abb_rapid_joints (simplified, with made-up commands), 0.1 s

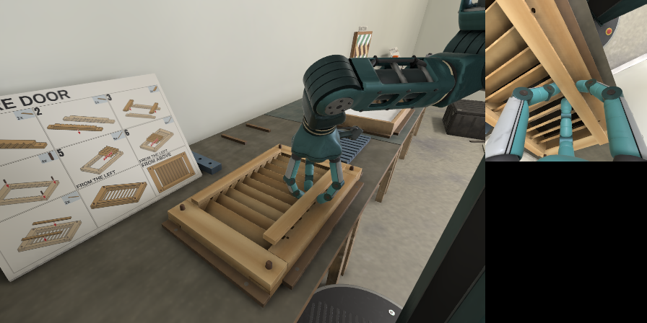R joints -36 -17 109 -38 -106 -73, 252 47 56, 0 0 -100, -22 98 0, 26, tips 0 -19 152, 23 13 153, -16 9 151. Torso joints 835. Base. Camera 214 478 357, 35 -80 -48, -92 -39 -2
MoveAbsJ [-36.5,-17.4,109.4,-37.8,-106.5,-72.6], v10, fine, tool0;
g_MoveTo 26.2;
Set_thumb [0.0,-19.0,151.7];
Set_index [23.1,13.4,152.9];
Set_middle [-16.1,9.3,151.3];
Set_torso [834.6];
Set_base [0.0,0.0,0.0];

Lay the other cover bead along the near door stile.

MoveAbsJ [-36.6,-17.3,109.3,-37.1,-107.2,-72.8], v30, fine, tool0;
g_MoveTo 11.4;
Set_thumb [0.0,-15.2,150.4];
Set_index [12.4,6.9,148.0];
Set_middle [-9.6,8.6,148.9];
